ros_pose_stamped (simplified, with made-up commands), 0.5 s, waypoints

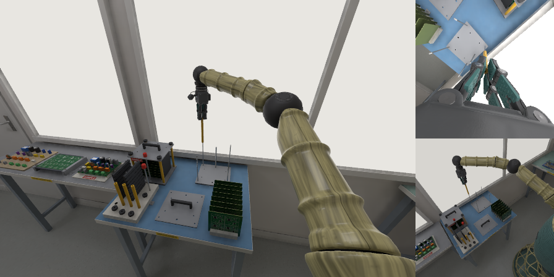R 985 -219 1229, -1 0 -100, 100 9 -1, 7. Base. Camera 139 -25 1553, 85 -23 -48, -26 -97 0
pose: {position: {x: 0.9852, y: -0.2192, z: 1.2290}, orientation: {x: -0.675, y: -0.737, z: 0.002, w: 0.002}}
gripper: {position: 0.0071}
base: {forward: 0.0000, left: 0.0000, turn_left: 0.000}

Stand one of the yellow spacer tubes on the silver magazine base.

pose: {position: {x: 0.9847, y: -0.2191, z: 1.2067}, orientation: {x: -0.675, y: -0.737, z: 0.002, w: 0.002}}
gripper: {position: 0.0005}
